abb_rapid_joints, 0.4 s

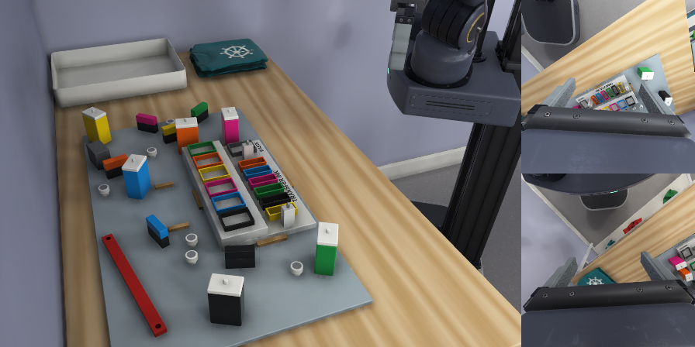R joints -57 19 -6 91 -10 86 53, 307 25 382, 0 0 -100, 0 100 0, 110. L joints 57 -5 -7 86 -10 81 -63, 182 567 349, 0 0 -100, 0 100 0, 110. Torso joints 563. Base. Camera 213 1348 644, 20 -78 -59, -97 -25 0
T_ROB_R: MoveAbsJ [-57.1,19.0,-6.2,90.7,-10.5,86.3,53.1], vmax, fine, tool0;
T_ROB_R: g_MoveTo 110.0;
T_ROB_L: MoveAbsJ [56.5,-5.5,-6.5,86.1,-9.7,81.5,-63.2], vmax, fine, tool0;
T_ROB_L: g_MoveTo 110.0;
Set_torso [562.6];
Set_base [0.0,0.0,0.0];

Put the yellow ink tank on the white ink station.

T_ROB_R: MoveAbsJ [-57.1,19.1,-6.2,90.6,-10.5,86.3,53.1], vmax, fine, tool0;
T_ROB_L: MoveAbsJ [56.5,-5.4,-6.5,86.1,-9.7,81.5,-63.2], vmax, fine, tool0;
Set_base [-23.0,61.6,-13.4];
